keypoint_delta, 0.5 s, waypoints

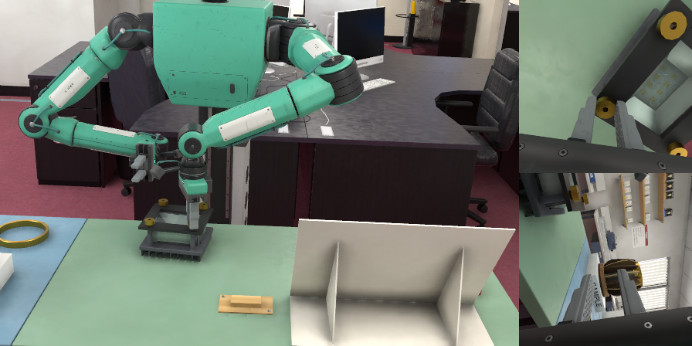R -321 680 1759, -13 0 -99, 0 -100 0, 30. L -136 698 1489, 0 100 0, -30 0 95, 23. Base. Camera 805, 1 35 93, 100 -4 0

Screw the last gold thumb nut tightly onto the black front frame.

R500500500 L501502500471500498532500504 B500500500
